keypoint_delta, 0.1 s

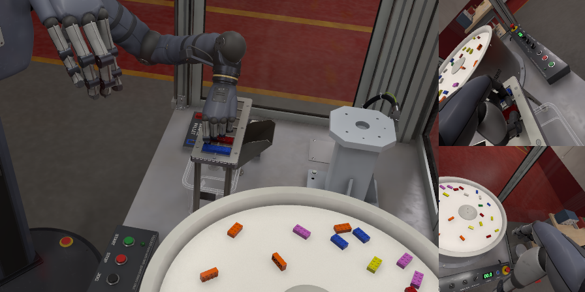R -153 342 586, 0 100 0, 68 0 -73, 96, tips 15 -12 123, 21 106 124, 4 106 125, -13 107 122, -28 104 102. L 21 749 964, -1 100 -3, 18 4 98, 4, tips 19 -33 107, 18 -59 108, 6 -45 63, -10 -43 56, -22 -41 51. Base. Camera 1721, 4 62 78, 100 -6 0

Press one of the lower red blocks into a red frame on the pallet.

R499500500 L499497498500500499502501507t503481487i504518486m500501500r500500500l500500500 B500500500
